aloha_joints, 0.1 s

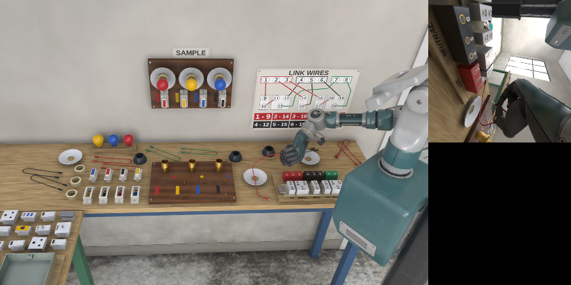R joints 60 64 -81 91 -36 63 15, 495 -154 949, 49 67 -55, -81 59 -1, 0, tips 18 38 107, 19 52 109, 7 45 63, -10 43 56, -22 41 51. Torso joints 752. Base. Camera -174 768 1916, 59 -51 -63, -63 -77 3
[1.053, 1.111, -1.407, 1.583, -0.622, 1.101, 0.259, 0.00, 0.018, 0.038, 0.107, 0.019, 0.052, 0.109, 0.007, 0.045, 0.063, -0.010, 0.043, 0.056, -0.022, 0.041, 0.051, 0.752, 0.000, 0.000, 0.000]

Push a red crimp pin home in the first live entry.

[1.017, 1.144, -1.410, 1.623, -0.619, 1.079, 0.229, 0.00, 0.022, 0.063, 0.089, 0.026, 0.027, 0.083, 0.007, 0.045, 0.063, -0.010, 0.043, 0.056, -0.022, 0.041, 0.051, 0.752, 0.000, 0.000, 0.000]
